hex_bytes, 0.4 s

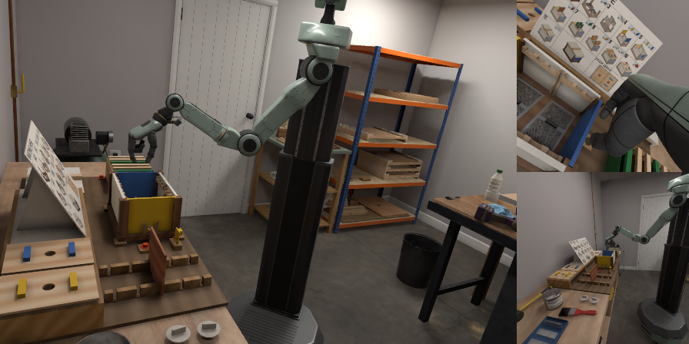R -402 454 1423, 0 100 2, -87 1 -49, 18, tips 19 30 149, 20 81 150, 8 53 90, -13 48 79. Base. Camera 679, 4 29 96, 99 -15 0

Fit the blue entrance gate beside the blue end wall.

7C87A97B37E1930B66D89800800800800800800800800800800800800800800800
